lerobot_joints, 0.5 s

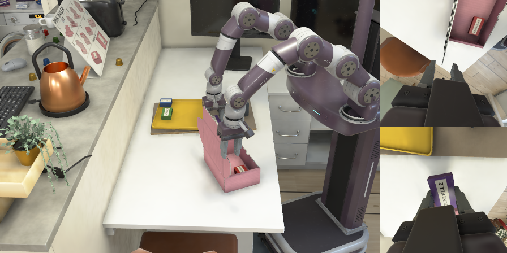R joints 6 46 8 105 0 21 92, 444 -221 113, 1 -1 -100, -99 15 -1, 52. L joints -6 42 4 85 -1 45 -84, 540 149 229, 9 -1 -100, -100 0 -9, 40. Torso joints 711. Base. Camera 1055 1250 1164, -27 -79 -56, -93 35 -5
{"right_j1.pos": 6.0, "right_j2.pos": 46.0, "right_j3.pos": 7.9, "right_j4.pos": 105.0, "right_j5.pos": 0.5, "right_j6.pos": 21.1, "right_j7.pos": 92.1, "right_grip.pos": 55, "left_j1.pos": -6.0, "left_j2.pos": 42.2, "left_j3.pos": 3.8, "left_j4.pos": 84.5, "left_j5.pos": -0.7, "left_j6.pos": 45.0, "left_j7.pos": -83.7, "left_grip.pos": 43, "t1.pos": 710.8, "forward.pos": 0.0, "left.pos": 0.0, "turn_left.pos": 0.0}

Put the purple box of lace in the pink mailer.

{"right_j1.pos": -14.9, "right_j2.pos": 46.4, "right_j3.pos": 6.6, "right_j4.pos": 101.3, "right_j5.pos": 2.2, "right_j6.pos": 25.7, "right_j7.pos": 105.0, "right_grip.pos": 45, "left_j1.pos": -6.0, "left_j2.pos": 42.1, "left_j3.pos": 4.0, "left_j4.pos": 84.5, "left_j5.pos": -0.7, "left_j6.pos": 45.0, "left_j7.pos": -83.6, "left_grip.pos": 43, "t1.pos": 710.8, "forward.pos": 0.0, "left.pos": 0.0, "turn_left.pos": 0.0}
